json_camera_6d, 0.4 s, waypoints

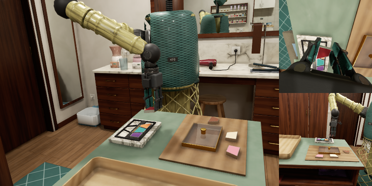R 65 53 1046, 8 95 29, 79 12 -60, 37. Base. Camera 464, -7 -95 -29
{"arm": {"position": [0.065, 0.053, 1.046], "rotation": [0.606, -0.275, 0.746, 0.791, 0.117, -0.600], "gripper": 0.037}, "base": [0.000, 0.000, 0.000]}

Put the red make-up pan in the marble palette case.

{"arm": {"position": [0.050, 0.085, 1.053], "rotation": [0.439, -0.288, 0.851, 0.896, 0.073, -0.437], "gripper": 0.022}, "base": [0.000, 0.000, 0.000]}
